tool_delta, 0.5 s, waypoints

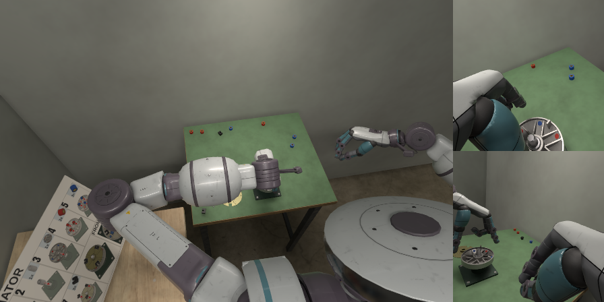R 433 844 584, -48 86 -15, -70 -28 66, 0, tips 21 51 153, 30 65 154, 6 63 154. L 165 908 545, 22 97 5, 19 1 -98, 84, tips 22 14 152, 24 -126 154, 7 -56 102. Base. Camera 1029, 0 81 58, 100 0 0

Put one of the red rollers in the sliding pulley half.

R500500500t501502500i500497499m501499500 L496489492501498502492t500493501i498507500m501501492 B500500500
